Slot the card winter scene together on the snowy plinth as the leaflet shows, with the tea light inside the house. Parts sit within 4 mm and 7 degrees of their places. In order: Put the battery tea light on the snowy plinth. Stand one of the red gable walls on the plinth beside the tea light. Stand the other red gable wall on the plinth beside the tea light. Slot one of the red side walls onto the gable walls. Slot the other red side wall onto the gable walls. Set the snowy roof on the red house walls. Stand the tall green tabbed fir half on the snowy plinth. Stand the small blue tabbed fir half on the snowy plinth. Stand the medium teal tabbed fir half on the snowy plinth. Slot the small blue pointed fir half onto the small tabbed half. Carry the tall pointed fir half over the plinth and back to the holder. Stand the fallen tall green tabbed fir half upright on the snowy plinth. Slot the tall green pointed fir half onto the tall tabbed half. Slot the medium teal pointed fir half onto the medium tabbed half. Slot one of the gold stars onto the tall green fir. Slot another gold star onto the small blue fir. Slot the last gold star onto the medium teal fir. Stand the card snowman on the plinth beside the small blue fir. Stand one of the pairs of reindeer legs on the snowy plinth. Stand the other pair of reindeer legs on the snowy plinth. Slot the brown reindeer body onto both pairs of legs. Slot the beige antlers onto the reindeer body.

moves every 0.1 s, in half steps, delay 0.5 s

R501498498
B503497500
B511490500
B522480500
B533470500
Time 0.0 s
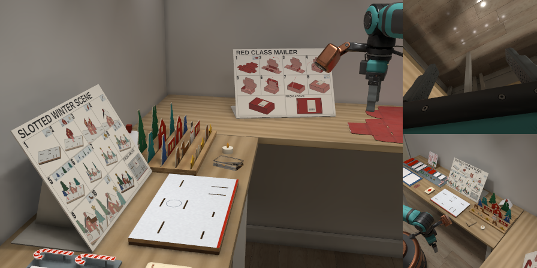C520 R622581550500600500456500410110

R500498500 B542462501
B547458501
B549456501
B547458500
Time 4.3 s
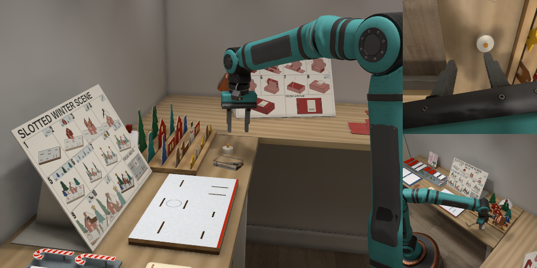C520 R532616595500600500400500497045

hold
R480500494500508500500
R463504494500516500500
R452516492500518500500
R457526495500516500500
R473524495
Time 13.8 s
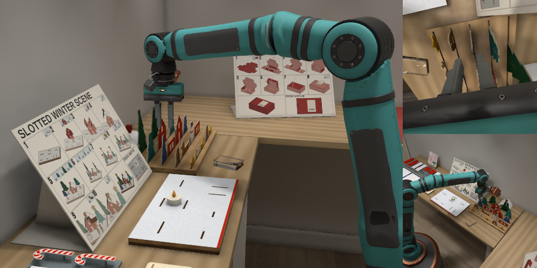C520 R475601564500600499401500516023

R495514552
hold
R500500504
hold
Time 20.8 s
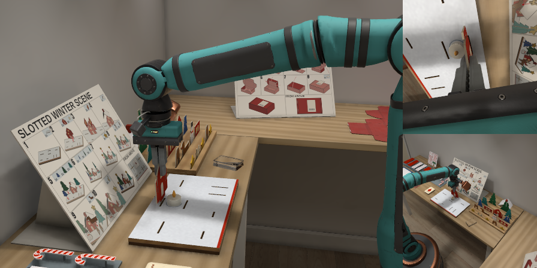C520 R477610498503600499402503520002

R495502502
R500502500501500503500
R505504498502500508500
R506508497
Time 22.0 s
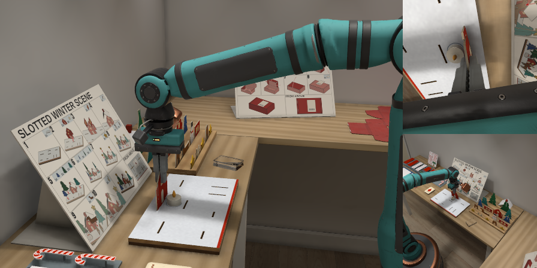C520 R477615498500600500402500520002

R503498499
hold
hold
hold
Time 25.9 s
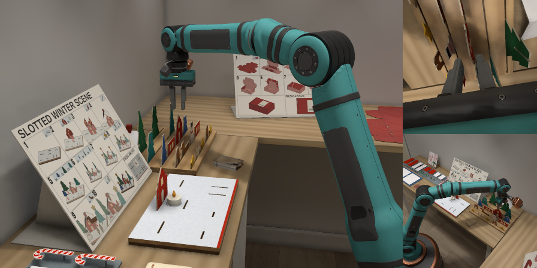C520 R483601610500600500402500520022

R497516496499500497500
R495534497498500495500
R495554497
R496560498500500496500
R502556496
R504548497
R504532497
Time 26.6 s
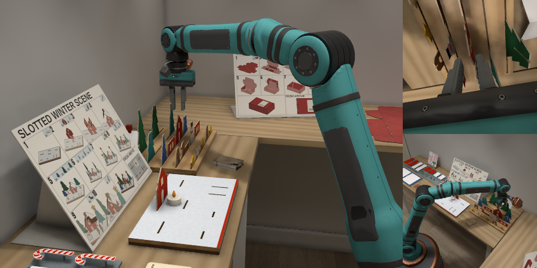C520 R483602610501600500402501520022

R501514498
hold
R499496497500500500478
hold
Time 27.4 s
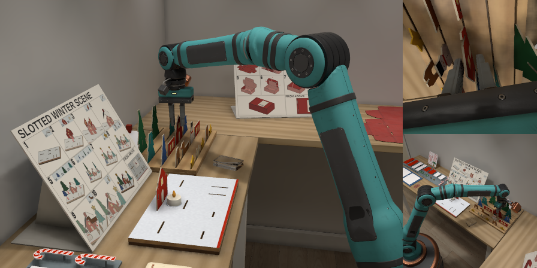C520 R482615610503600499402503520022

R501468498
R502438496
R501398485
R504382468
R505392432
R507418397
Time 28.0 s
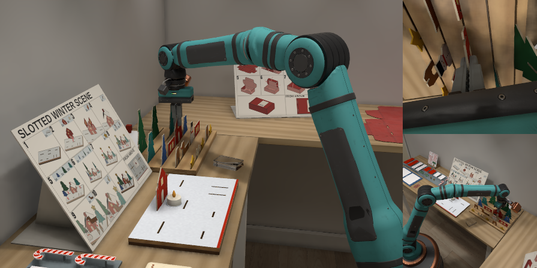C520 R482615610504600499402504520002

R508454370
R510478358
R511496354
R511506352
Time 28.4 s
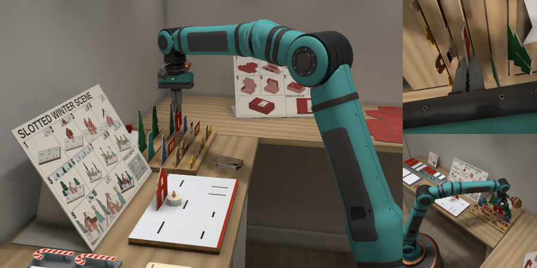C520 R482600607503600499402503520002

R510510351
R510512351
R510512351
R511510352
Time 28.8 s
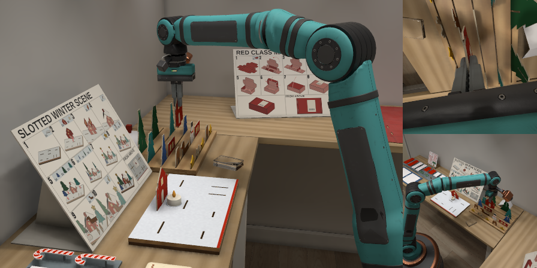C520 R484593590503600500402503520002

R511510352
R511510354
R511512354
R511512354
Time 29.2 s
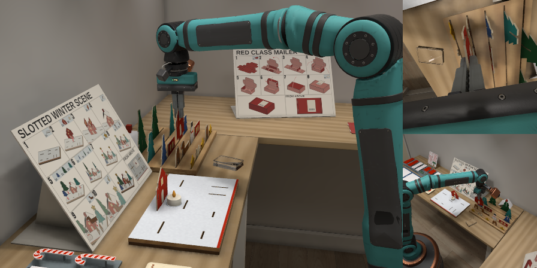C520 R486595563504600500402504520002

R509514353
R511516354
R510524355
R510534362
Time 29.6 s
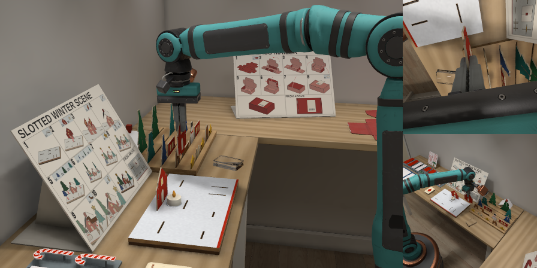C520 R488597539504600500402504520002

R509548387
R506556417
R503544452
hold
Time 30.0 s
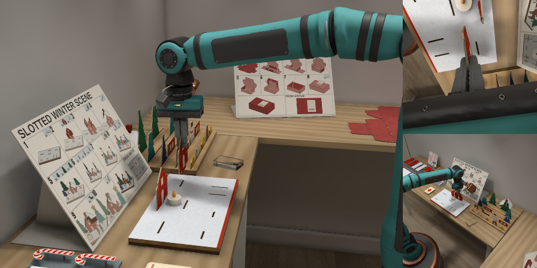C520 R490600514504600500402503520002

R501506494
hold
hold
hold
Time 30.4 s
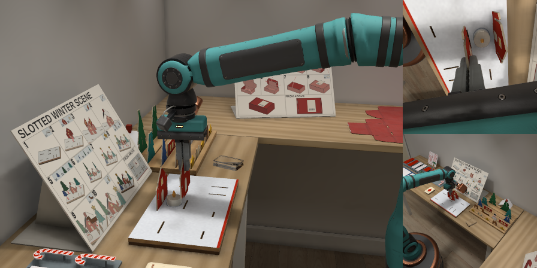C520 R491608496504600500402504520002

hold
R504498502
hold
hold
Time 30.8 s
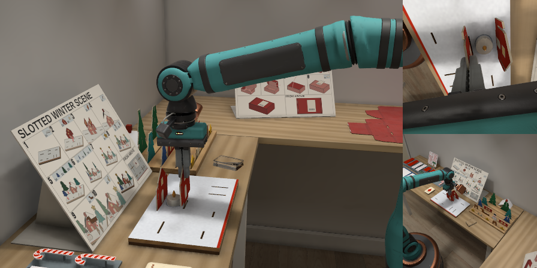C520 R491610495504600499402504520002

R502498501
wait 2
R502504501
R503512499
R503516499
R503514499
R500508500
R497502501
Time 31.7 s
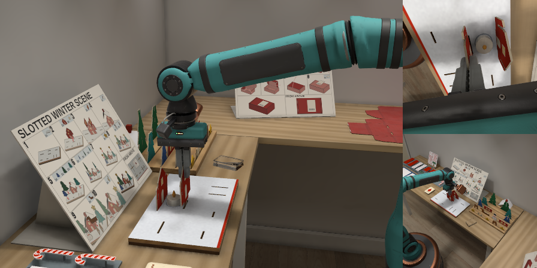C520 R491610495504600499402504520002

R495500502
R495500502
R500502500501500503500
R505504498501500507500
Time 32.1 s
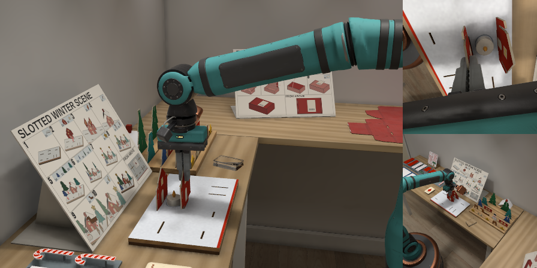C520 R491612495503600499402504520002

R507508499502500510500
R507510499
R505508498
R503504499502500501500
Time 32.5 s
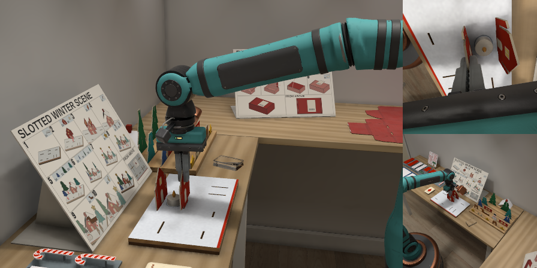C520 R491613495504600499402504520002

hold
hold
hold
R501498498500500500510
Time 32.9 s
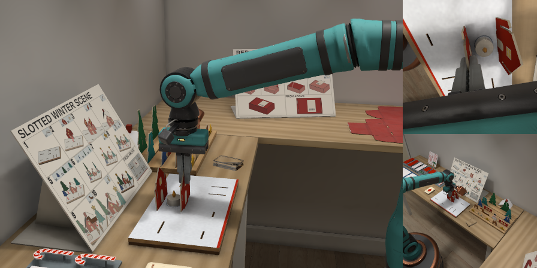C520 R491614495501600500402501520002

R501498498500500500505
hold
hold
hold
hold
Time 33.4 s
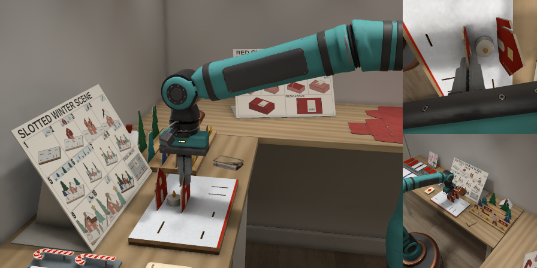C520 R492615495500600500402500520002

R502470501500500500518
R501440507
R498404524502500501500
R497392548
R490400581504500500500
R487422609505500498500
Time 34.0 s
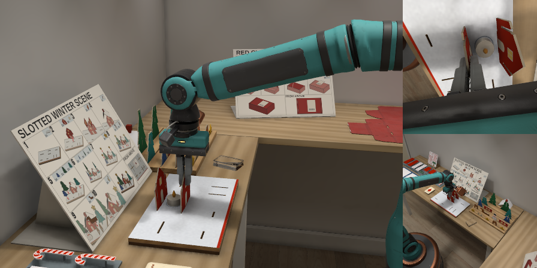C520 R492615495500600500402500520004

R483450629508500498500
R482474640508500498500
R482494643508500498500
R483508645508500498500
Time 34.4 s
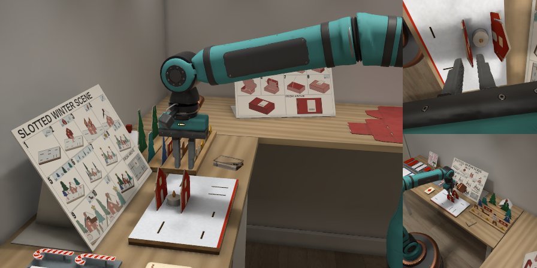C520 R491603498500600501402500520022

R483518645510500498500
R481524644510500498500
R482530643510500498500
R482534643510500498500
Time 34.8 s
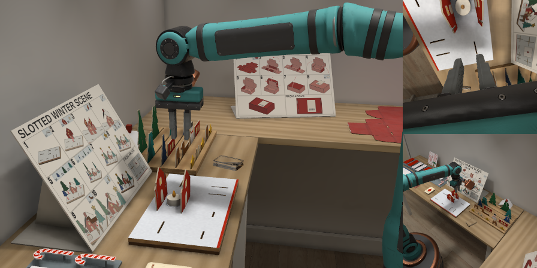C520 R488592517501600504402500520022

R483538641510500498500
R483542638510502498500
R482550635508500498500
R482560627508500498500
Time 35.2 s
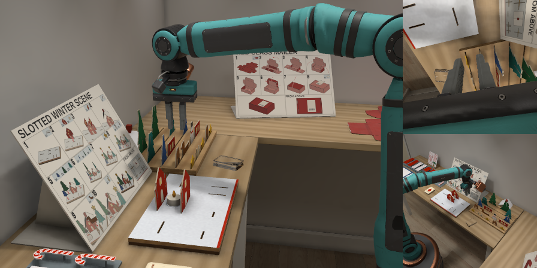C520 R484594541502600508402500520022

R487570604
R492570575505500498500
R497550539504500500500
R499526515
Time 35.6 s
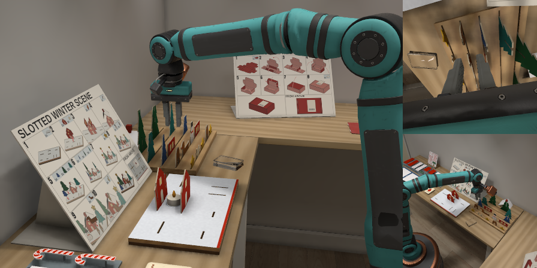C520 R481600565503599513402500520022

hold
hold
hold
hold
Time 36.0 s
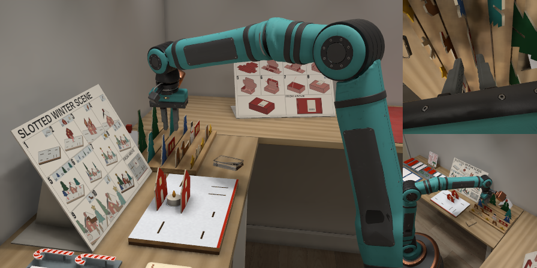C520 R478609582504599515402501520022

hold
R499498497
hold
hold
R500520496
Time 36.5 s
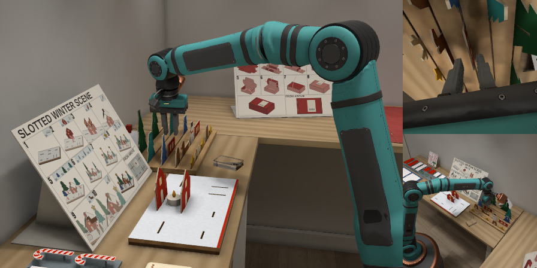C520 R478615586504599517402500520022

R501542494499500497500
R501560494
R500558496
R501538498
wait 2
R501498498500500500478
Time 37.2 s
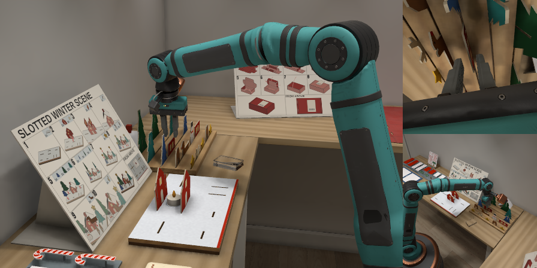C520 R477616585504598517402500520022

hold
hold
hold
hold
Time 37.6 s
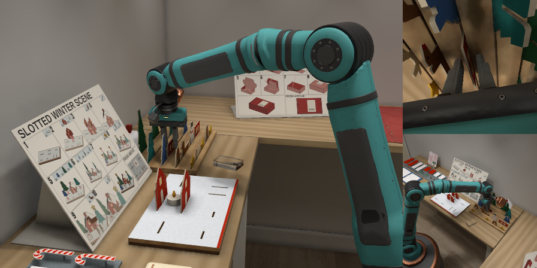C520 R477625585505599516402502520022

hold
R501470498
R502440496
R501398494
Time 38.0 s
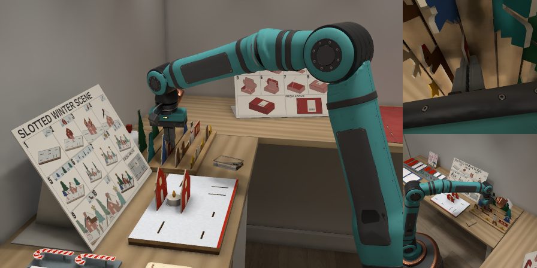C520 R477625585505599516402502520002

R502376488502496501500
R502366471502488501500
R501372451500476500500
R502390424500466500500
R503410406500458500500
R503434397500454500500
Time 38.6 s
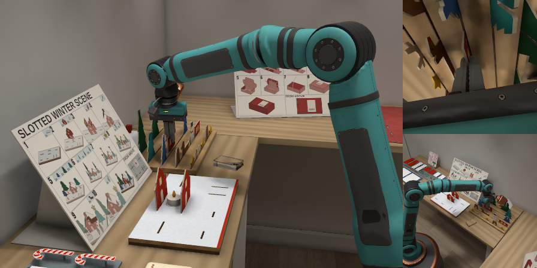C520 R477620585505599516402502520002

R505452394499452502500
R505468394497450501500
R505476394499450502500
R505484394500452500500
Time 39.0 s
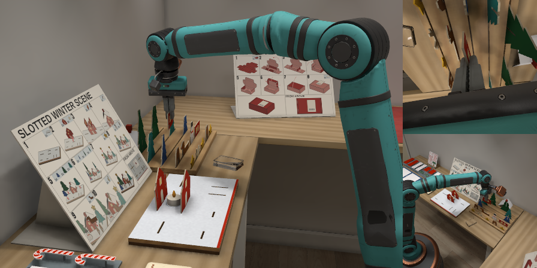C520 R478599580503598517401501512002

R503488393500452500500
R506494392497452501500
R505496394497450501500
R505498394497452501500
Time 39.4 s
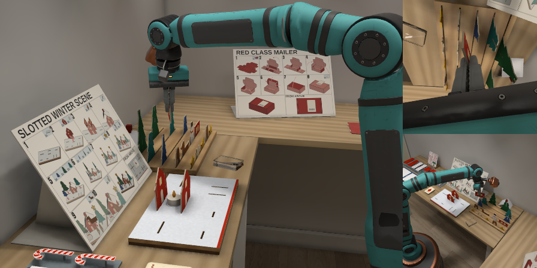C520 R478588562498598517402501482002

R505500394499452502500
R506504392499452502500
R506506392499452502500
R506510392498452499500
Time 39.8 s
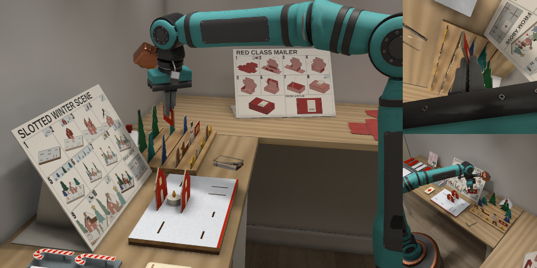C520 R479586546494598517409502459002

R505512394498452499500
R506518392498450499500
R508524393497450501500
R508538393497452501500
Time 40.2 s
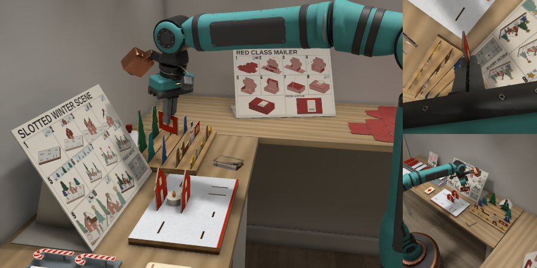C520 R480587526489598513427501432002

R507550397497454501500
R504564416497462501500
R504568441497472501500
R503552470
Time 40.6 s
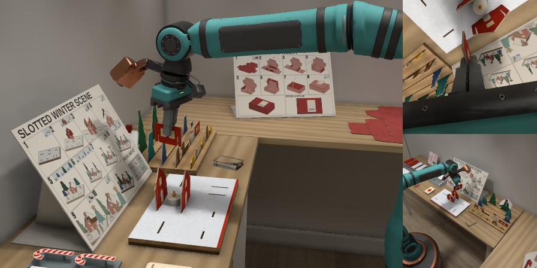C520 R481588511487599510446501416002

R502528488
hold
R503500499
hold
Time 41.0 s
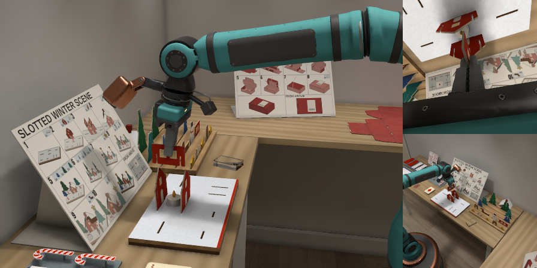C520 R482595493484599506471501404002

hold
hold
hold
R502498501
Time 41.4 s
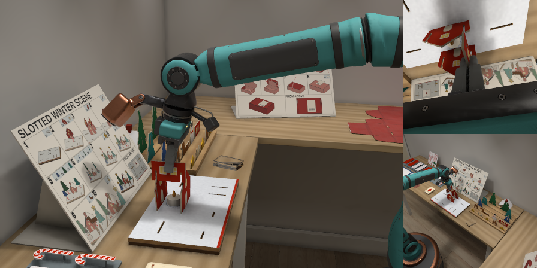C520 R482603488484599503480500402002

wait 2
R502508501
R502518501
R502524501
R502526501
R503532499
R503542499
R503554499
R503560499
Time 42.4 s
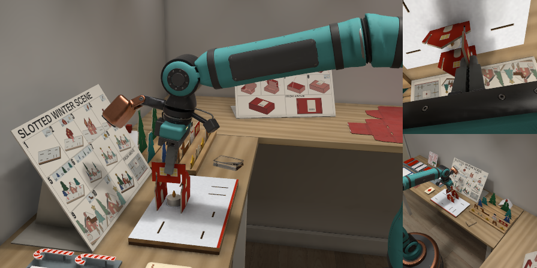C520 R483605488484599503480500402002

R503560499
R503554499
R503536499
hold
